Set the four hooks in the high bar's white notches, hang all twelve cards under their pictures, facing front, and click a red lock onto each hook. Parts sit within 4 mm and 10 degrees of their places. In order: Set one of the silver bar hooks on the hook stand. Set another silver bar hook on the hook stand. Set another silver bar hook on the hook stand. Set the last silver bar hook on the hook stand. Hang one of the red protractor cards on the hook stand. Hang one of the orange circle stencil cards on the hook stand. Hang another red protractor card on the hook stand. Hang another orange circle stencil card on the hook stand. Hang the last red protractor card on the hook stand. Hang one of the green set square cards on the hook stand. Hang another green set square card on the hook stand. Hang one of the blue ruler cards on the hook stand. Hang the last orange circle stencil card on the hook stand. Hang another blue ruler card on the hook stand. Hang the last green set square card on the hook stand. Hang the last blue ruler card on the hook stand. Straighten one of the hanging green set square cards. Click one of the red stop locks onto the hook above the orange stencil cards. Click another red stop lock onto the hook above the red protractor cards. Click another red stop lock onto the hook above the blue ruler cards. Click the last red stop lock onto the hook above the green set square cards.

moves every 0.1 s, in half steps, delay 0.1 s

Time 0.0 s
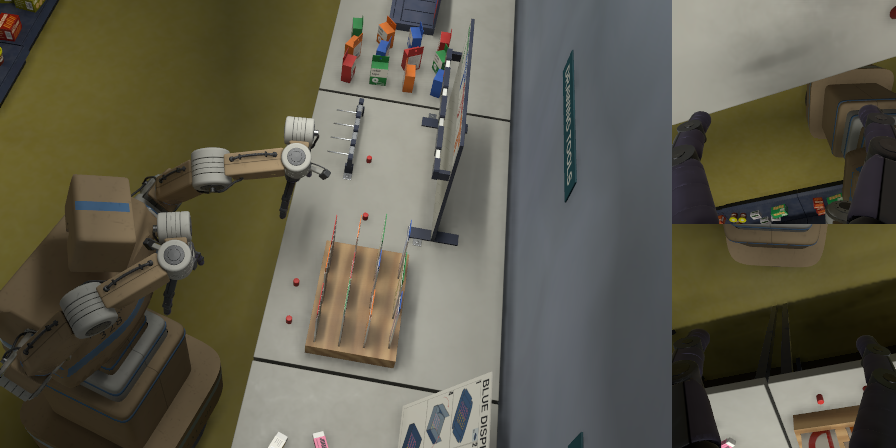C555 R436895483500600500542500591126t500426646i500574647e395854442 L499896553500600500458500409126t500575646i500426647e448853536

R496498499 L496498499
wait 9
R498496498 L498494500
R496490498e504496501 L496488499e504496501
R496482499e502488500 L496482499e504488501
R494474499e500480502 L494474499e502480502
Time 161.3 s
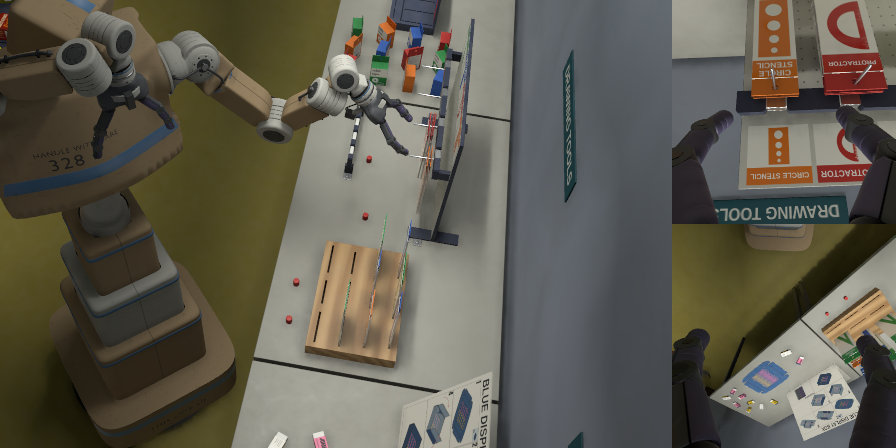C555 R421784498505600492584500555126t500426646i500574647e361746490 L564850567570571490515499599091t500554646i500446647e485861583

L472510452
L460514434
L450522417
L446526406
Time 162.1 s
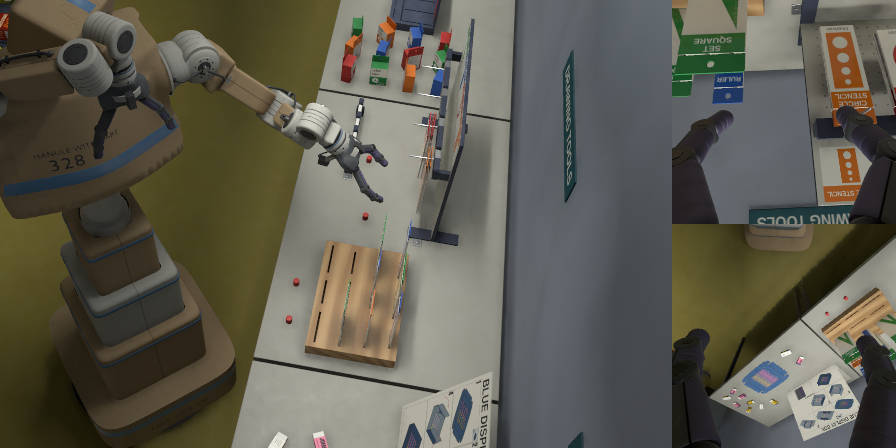C555 R421784498505600492584500555126t500426646i500574647e361746490 L547860536570570491514498599091t500554646i500446647e485859591

L441528398
L439528395
L441526398
L443526398498504502500
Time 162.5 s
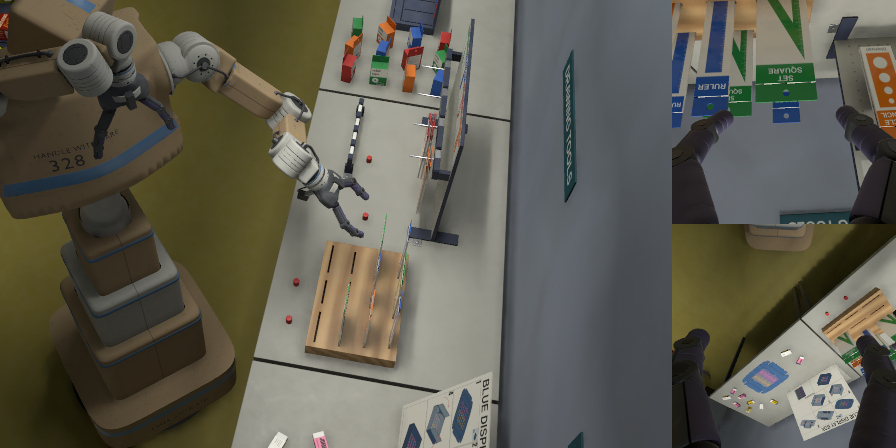C555 R421784498505600492584500555126t500426646i500574647e361746490 L536867515571570491514499599091t500554646i500446647e491855583

L443528396
L445530396
L451530393
L461530394
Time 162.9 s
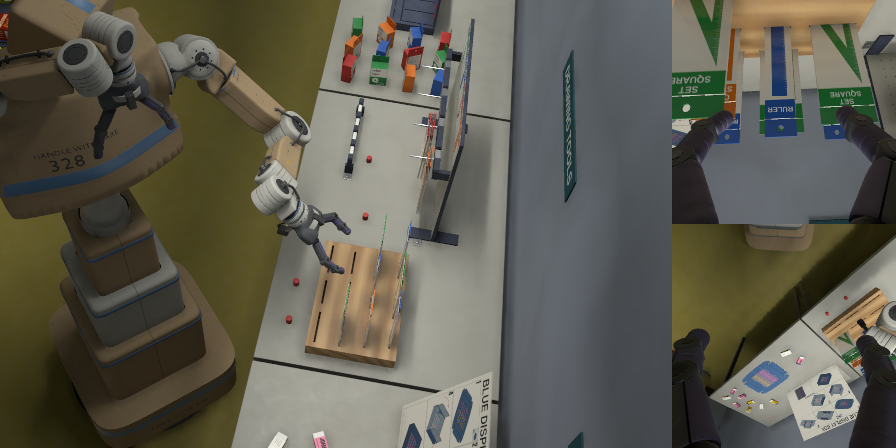C555 R421784498505600492584500555126t500426646i500574647e361746491 L526874494570570490515499599091t500554646i500446647e491854566

L470528401
L479526415
L484520435
L489512460
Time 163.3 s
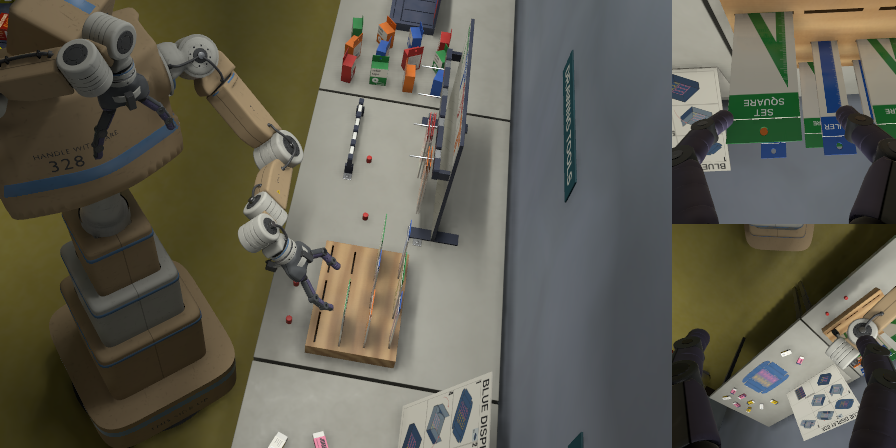C555 R421784497505600492584500555126t500426646i500574647e361746491 L521881475570571490515499599091t500554646i500446647e486852549

L494502481
hold
hold
hold
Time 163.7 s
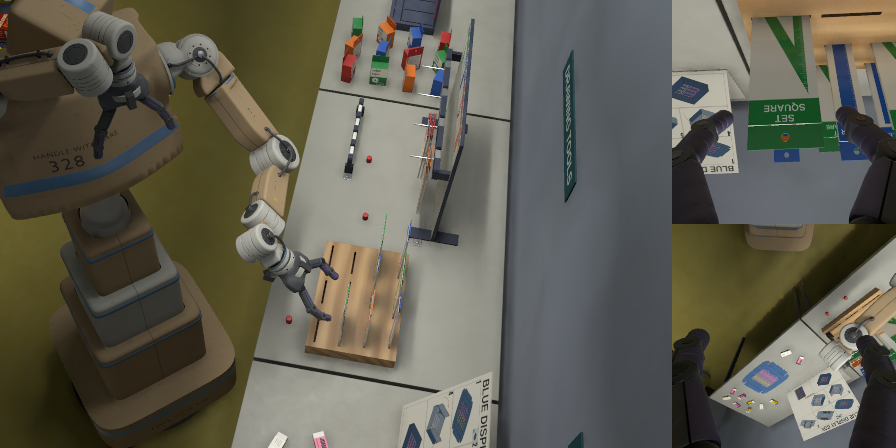C555 R421784498505600492584500555126t500426646i500574647e361746491 L520882471570571489516499599091t500554646i500446647e484850544

L506500501
L514502498
L527506497
L531506494498502500500
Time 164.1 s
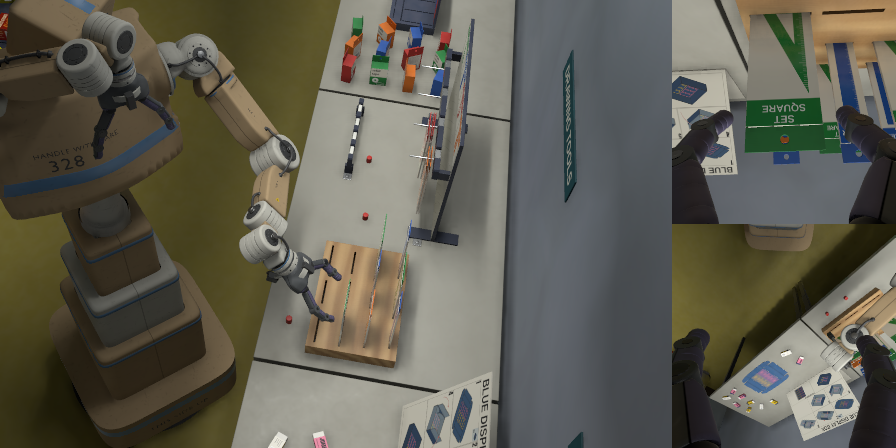C555 R421784498505600492584500555126t500426646i500574647e361746491 L522883471570571489516500599091t500554646i500446647e485850544

L529504496
L518500498
L506498499
hold
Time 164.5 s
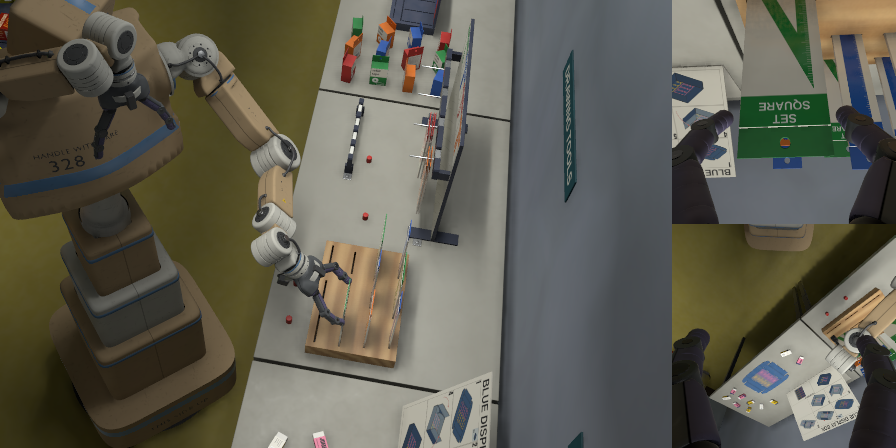C555 R421784498505600492584500555126t500426646i500574647e361746491 L528884470570571488516500599091t500554646i500446647e485850544

hold
Lt500492500i500504500
L498496502
Lt500494500
Lt500499500i500504500
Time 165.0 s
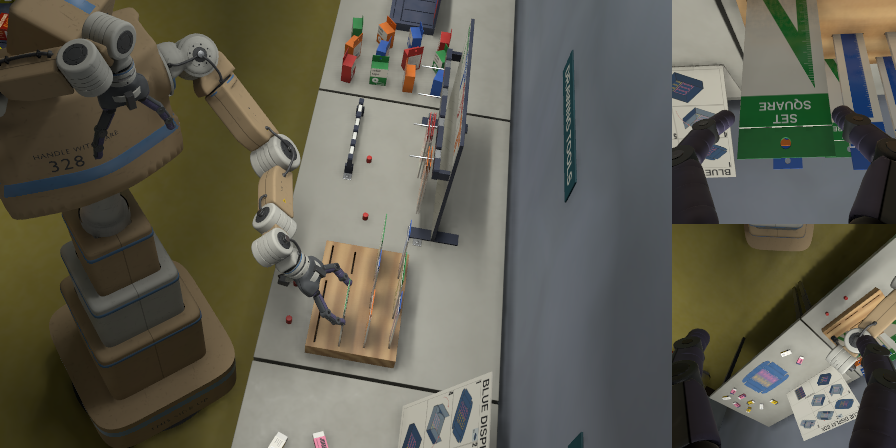C555 R421784498505600492584500555126t500426646i500574647e361746491 L528884469570571488516500599084t500549646i500449647e485850544

Li500504500
hold
Lt500502500i500500499
Lt500497500i500505500
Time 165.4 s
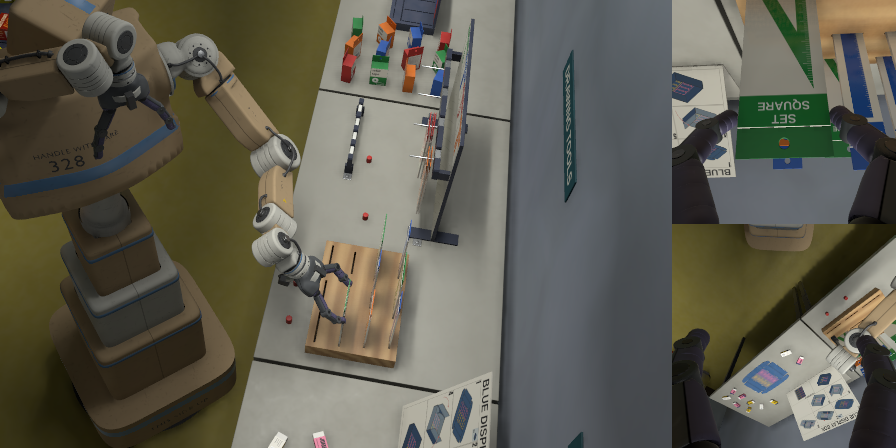C555 R421784498505600492584500555126t500426646i500574647e361746491 L528884470570571488516500599080t500549646i500452647e485850544

Lt500492500i500511500
Lt500488499i500517499
hold
Li500517499
Lt500490500
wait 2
L496488501
L496476501
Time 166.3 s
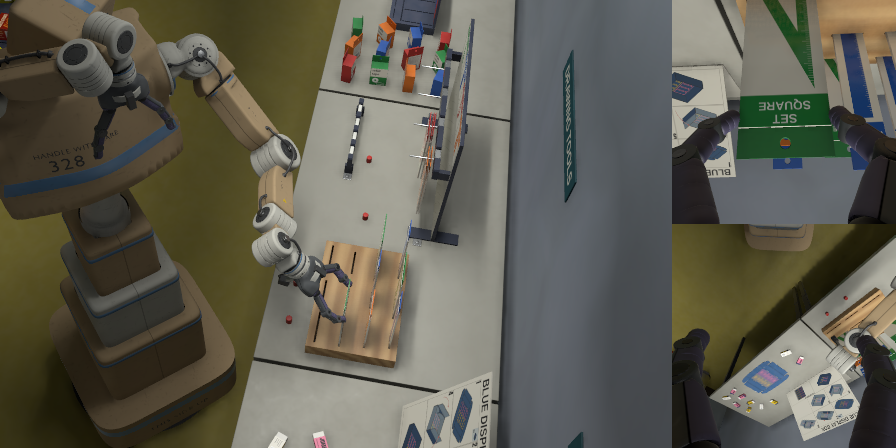C555 R421784498505600492584500555126t500426646i500574647e361746491 L528884470570571488516500599077t500548646i500454647e485850544

L498458502
L498446502
L497436506
L500436512
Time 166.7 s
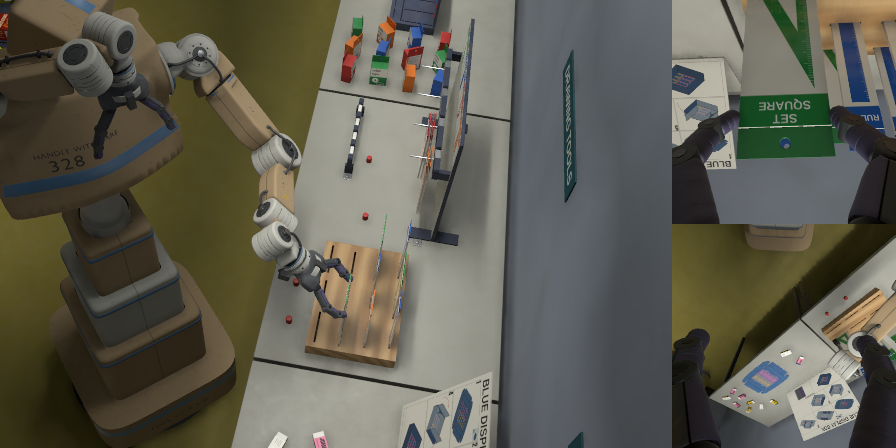C555 R421784498505600492584500555126t500426646i500574647e361746491 L528877470570571488516500599077t500548646i500454647e486849543

L506444535
L512458560
L519470587
L523478604
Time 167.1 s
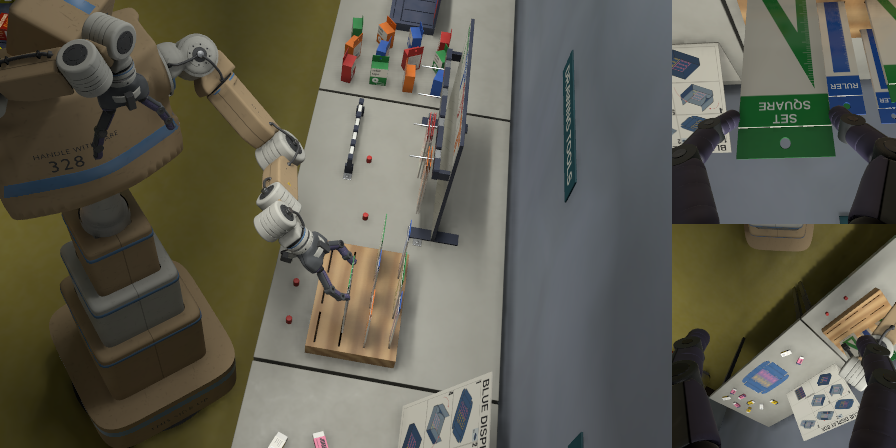C555 R421784497505600492584500555126t500426646i500574647e361746491 L530867476570571488517501599077t500548646i500454647e488849547

L526482614e515522587
L527484616
L527486614
L526490614
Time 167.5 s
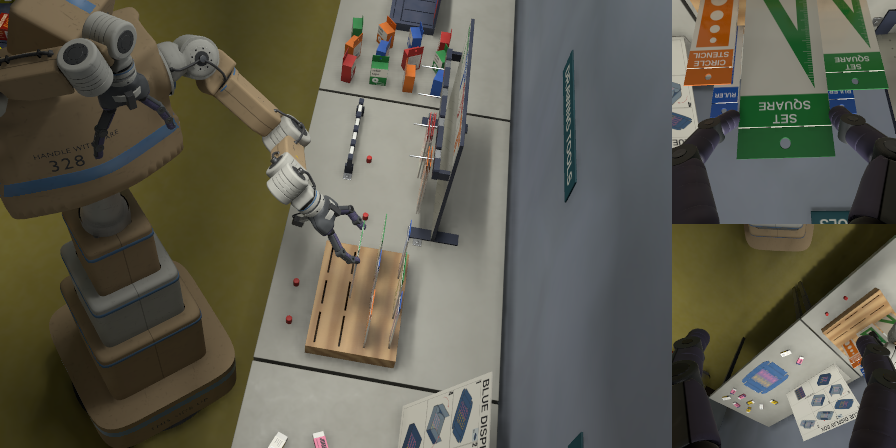C555 R421784498505600492584500555126t500426646i500574647e361746491 L535863499569571487517501599077t500548646i500454647e491854565

L526496614
L526502614
L527506614
L527508616
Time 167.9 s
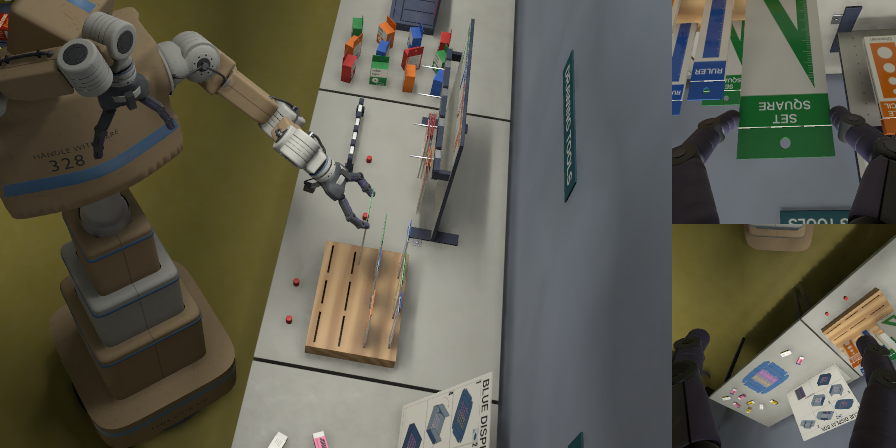C555 R421784498505600492584500555126t500426646i500574647e361746490 L541862522569571487517501599077t500548646i500454647e486860582

L527510616
L526510614
L527510616
L527510616e451530471
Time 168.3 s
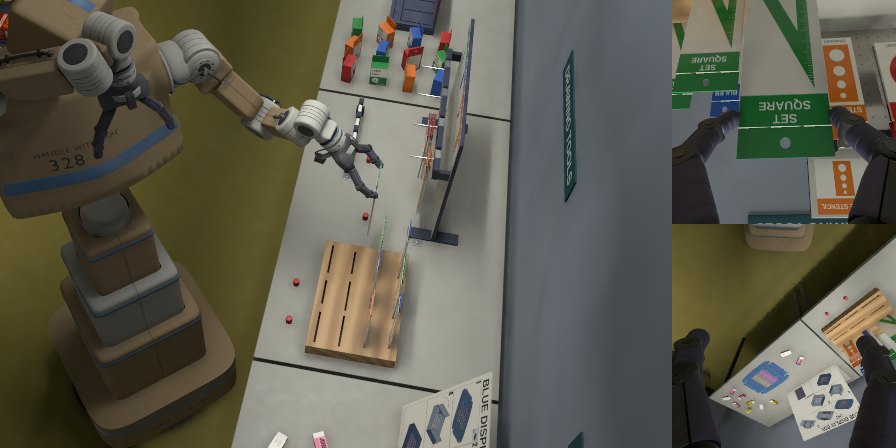C555 R421784498505600492584500555126t500426646i500574647e361746490 L547864545569571487517501598077t500548646i500454647e474868590

L529512619502496498500e466522449
L529512617e488510438
L527514616e510496435
L527514618e532484444
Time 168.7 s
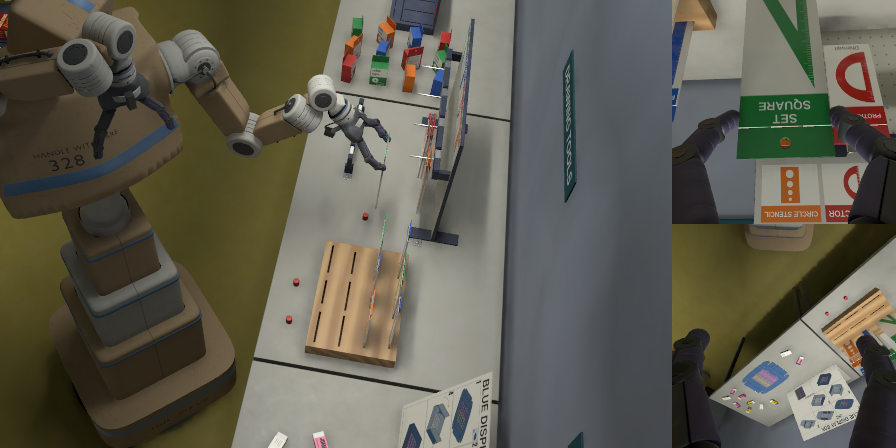C555 R421784498505600492584500555126t500426646i500574647e361746490 L553867569570570487517501599077t500548646i500454647e466873579

L527514618
L527512618
L525512616
L525512616
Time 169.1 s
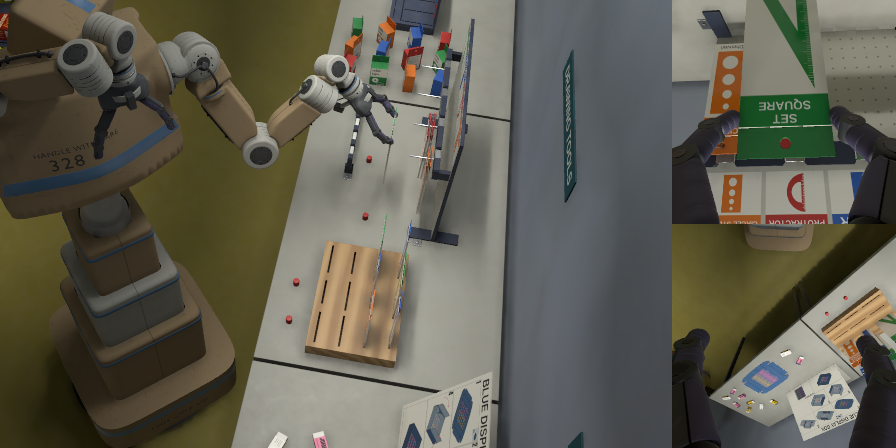C555 R421784498505600492584500555126t500426646i500574647e361746490 L559870593570570488517501599077t500548646i500454647e475868569

L527512616e568450521
L527510614e562448534
L527510614e556448554
L526510612500498500500e543452572
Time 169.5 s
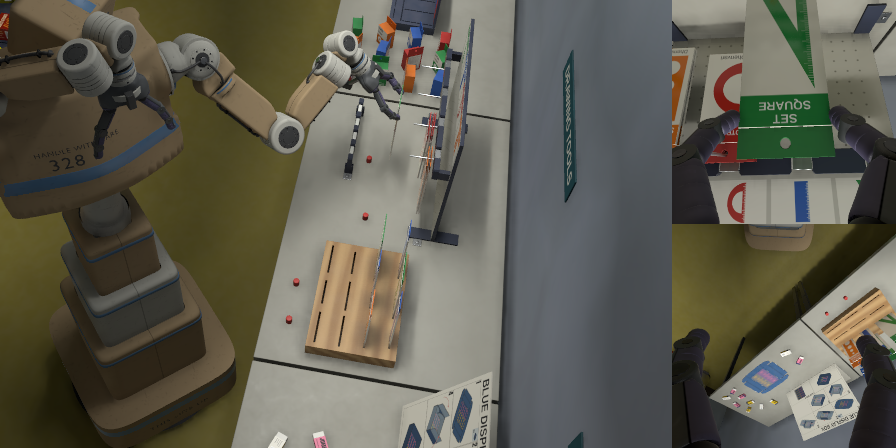C555 R421784498505600492584500555126t500426646i500574647e361746490 L565873617570570488516501599077t500548646i500454647e489857573

L525510606e530458583
L524508598e519464585
L519504573e509472570
L512500548e501480551
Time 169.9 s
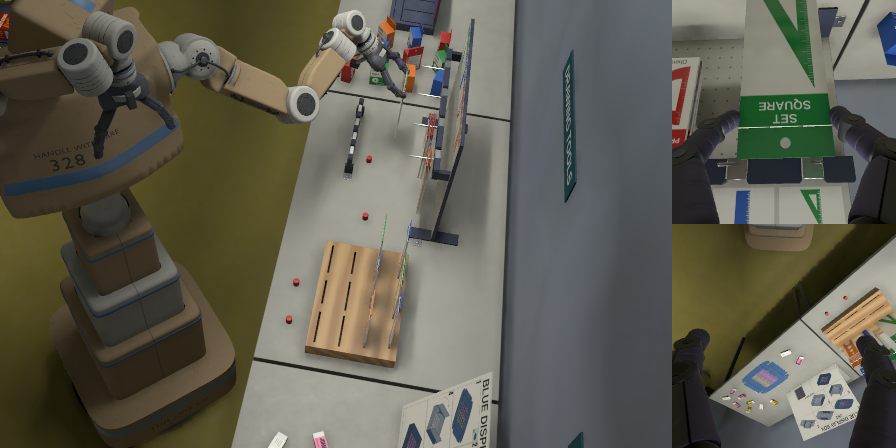C555 R421784498505600492584500555126t500426646i500574647e361746490 L570875639570571488516501599077t500548646i500454647e496848589

L503498521
L499498506
L498498500
hold
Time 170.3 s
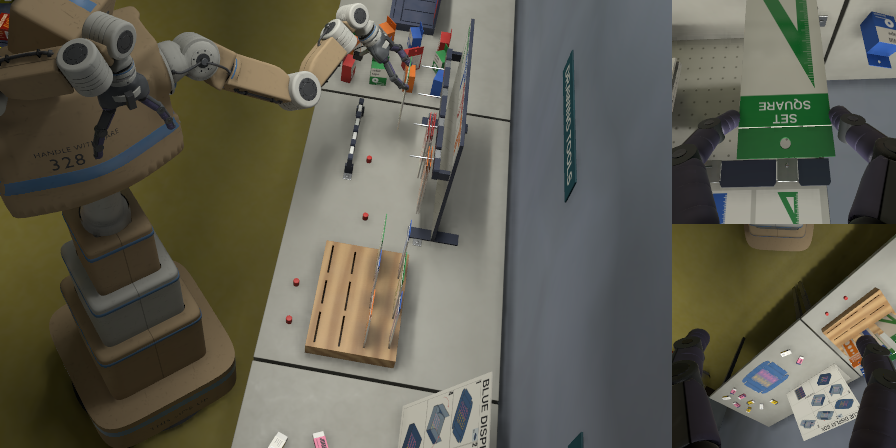C555 R421784498505600492584500555126t500426646i500574647e361746490 L572876645570570488516501599077t500548646i500454647e496846595

L498494500
L500490500
L506484499500500498500
L514478498
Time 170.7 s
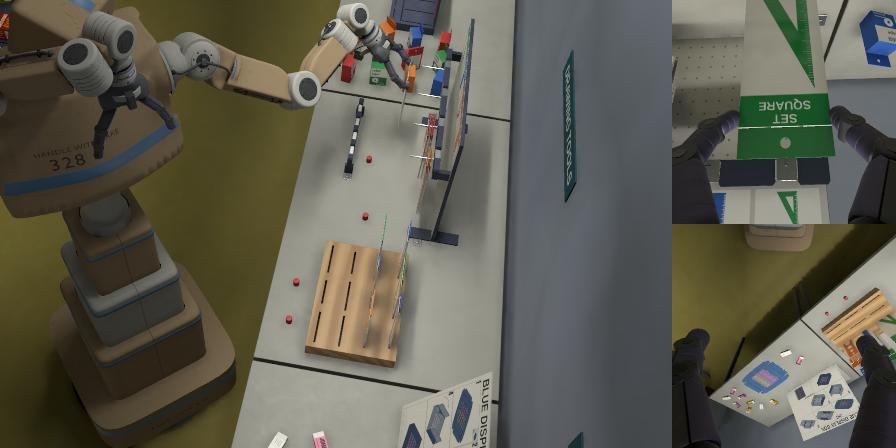C555 R421784498505600492584500555126t500426646i500574647e361746490 L573875645570570489515500599077t500548646i500454647e496846595

L523478497
L529482496
L535488494
L543492494
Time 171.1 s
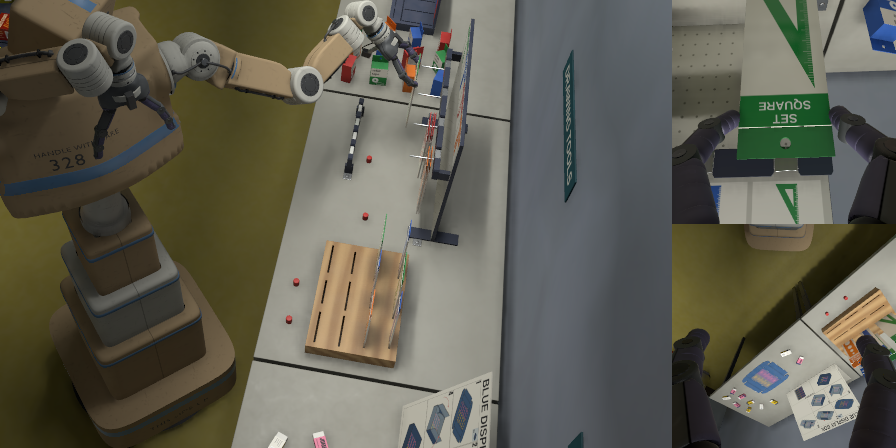C555 R421784498505600492584500555126t500426646i500574647e361746490 L579872645570570489515500599077t500548646i500454647e497843597

L547492492
L547494492
L543496492t500488499i500516498
L529496496t500487498i500513497
